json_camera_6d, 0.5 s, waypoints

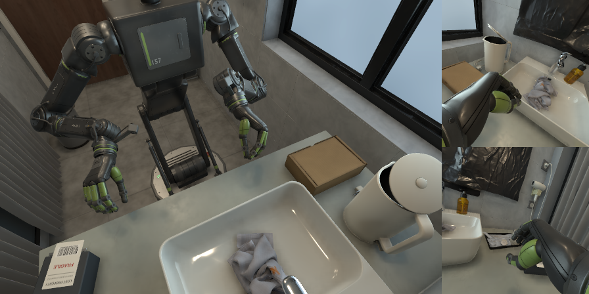R -278 152 619, 39 91 16, -18 24 -95, 34, tips 15 23 124, 21 71 125, 4 71 125, -12 72 122, -27 74 109. L 77 21 644, -19 98 2, -96 -19 18, 0, tips 15 -43 124, 21 -54 126, 4 -51 125, -12 -56 121, -27 -54 109. Base. Camera 742, -2 -64 -77
{"right": {"position": [-0.278, 0.152, 0.619], "rotation": [0.904, -0.339, -0.260, -0.183, 0.243, -0.953], "gripper": 0.034, "thumb": [0.015, 0.023, 0.124], "index": [0.021, 0.071, 0.125], "middle": [0.004, 0.071, 0.125], "ring": [-0.012, 0.072, 0.122], "little": [-0.027, 0.074, 0.109]}, "left": {"position": [0.077, 0.021, 0.644], "rotation": [-0.183, -0.012, -0.983, -0.964, -0.193, 0.182], "gripper": 0.000, "thumb": [0.015, -0.043, 0.124], "index": [0.021, -0.054, 0.126], "middle": [0.004, -0.051, 0.125], "ring": [-0.012, -0.056, 0.121], "little": [-0.027, -0.054, 0.109]}, "base": [0.000, 0.000, 0.000]}

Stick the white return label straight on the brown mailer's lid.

{"right": {"position": [-0.434, 0.211, 0.646], "rotation": [0.992, -0.102, 0.067, 0.042, -0.236, -0.971], "gripper": 0.034, "thumb": [0.015, 0.022, 0.124], "index": [0.021, 0.071, 0.125], "middle": [0.004, 0.071, 0.125], "ring": [-0.012, 0.073, 0.122], "little": [-0.027, 0.074, 0.109]}, "left": {"position": [0.078, 0.021, 0.644], "rotation": [-0.183, -0.011, -0.983, -0.965, -0.192, 0.181], "gripper": 0.000, "thumb": [0.015, -0.047, 0.124], "index": [0.021, -0.051, 0.125], "middle": [0.004, -0.049, 0.125], "ring": [-0.013, -0.056, 0.122], "little": [-0.028, -0.054, 0.109]}, "base": [0.000, 0.000, 0.000]}
